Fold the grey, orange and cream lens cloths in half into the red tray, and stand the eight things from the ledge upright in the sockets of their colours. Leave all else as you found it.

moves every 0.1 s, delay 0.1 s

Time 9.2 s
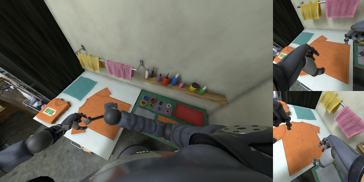C554 R457643305487599495468501595033t515514624i515580625m506544575r490540566l479539560e546628273 L422643292537592512533499405033t515486624i515420625m506456574r490460567l479461560e367568201

L501498495 B498500480
B499500467
R500501505 L500501505 B500500455
R501501505 B501500445
B500500437
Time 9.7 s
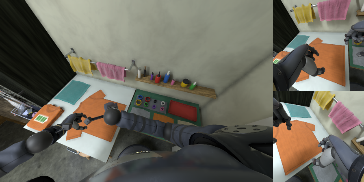C554 R457642306487599496468500595033t515514624i515580625m506544575r490540566l479539560e544629276 L422642293537592513533500405033t515486624i515420625m506456574r490460567l479461560e367568201

L502499499 B500500430
B500500425
R501500500 B500500422
B500500421
B500500421
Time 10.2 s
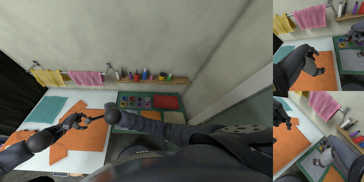C554 R458642306487599496468500595033t515514624i515580625m506544575r490540566l479539560e544629277 L422642293537592513533500405033t515486624i515420625m506456574r490460567l479461560e367569200

B500500424
B500500429
B500500435
B500500443
B500500452
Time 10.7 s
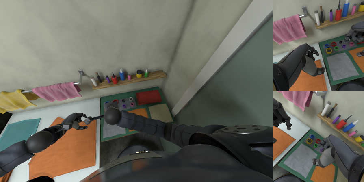C554 R457642306487599496468500595033t515514624i515580625m506544575r490540566l479539560e544629277 L422642293537592513533500405033t515486624i515420625m506456574r490460567l479461560e366569201

R499500499 B500500463
L500500499 B500500475
B500500488
R499500499 L499500498
hold
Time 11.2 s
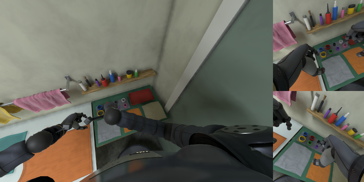C554 R457642306487599496468500595033t515514624i515580625m506544575r490540566l479539560e545629276 L422642293537592513533500405033t515486624i515420625m506456574r490460567l479461560e366569204

hold
hold
hold
hold
R500504500e500504500 L500504500e500504500
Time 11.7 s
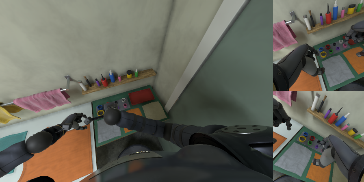C554 R457642306487599496468500595033t515514624i515580625m506544575r490540566l479539560e545629276 L422642293537592513533500405033t515486624i515420625m506456574r490460567l479461560e366568204

R500510500e500510500 L500510500e500510500
R500517500e500517500 L500517500e500517500
R500522500e501521499 L500522500e500522499
R500527500e502523498 L500527500e502527499
R500526500e502522499 L501526500e501526499
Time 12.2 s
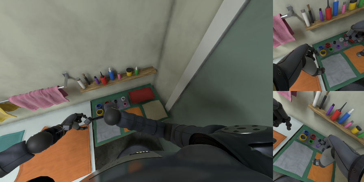C554 R457643306487599496468500595033t515514624i515580625m506544575r490540566l479539560e545628275 L422643293537592513533500405033t515486624i515420625m506456574r490460567l479461560e366568204

R500522500e501521500 L501522500e501523500
R500519500e500520500 L500519500e500519500
R500519500e500520500 L500519500e500519500
R500520500e500520500 L500520500e500520500
R500519500e500520500 L501519500e500519500
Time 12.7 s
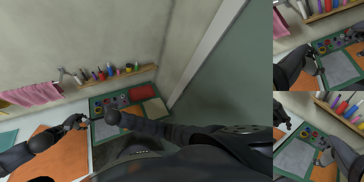C554 R457644306487599496468500595033t515514624i515580625m506544575r490540566l479539560e546628275 L422644293537592513533500405033t515486624i515420625m506456574r490460567l479461560e367569204

R501518500e500520500 L501518500e500519500
R501519499e500520500 L500519500e500520500
R500520499e500521500 L500520500e500520500
R500520500e499521500 L500520500e500520500
R500519500e499521501 L500520500e499519500
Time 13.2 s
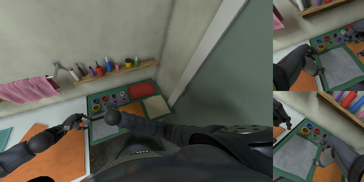C554 R457644306487599496468500595033t515514624i515580625m506544575r490540566l479539560e546628275 L422644293537592513533500405033t515486624i515420625m506456574r490460567l479461560e367569204

R500517500e498521502 L500517500e499516501
R500511500e498516502 L500510500e498511501
L500504500e499504501
hold
hold
